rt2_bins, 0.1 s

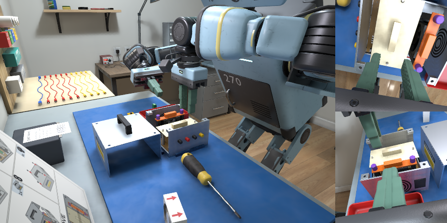R 466 -34 134, -1 93 -37, 100 1 0, 0. L 438 98 123, 0 0 -100, 1 -100 0, 32. Base. Camera 768 583 365, -44 -80 -40, -88 48 -1

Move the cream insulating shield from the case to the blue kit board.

0 128 128 128 128 128 128 255 131 129 126 128 128 128 180 128 128 128
